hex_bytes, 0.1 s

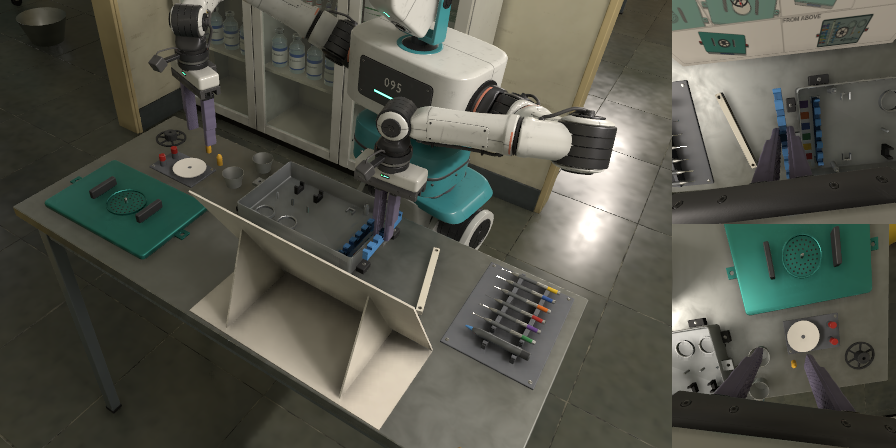R -270 728 1129, 0 100 0, -63 0 77, 70. L 136 775 865, 1 100 -1, -85 2 52, 11. Base. Camera 1714, 3 66 75, 100 -5 0

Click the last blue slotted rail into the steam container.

8008008008008008007497B392D80F7F47FC81DFFF800800800
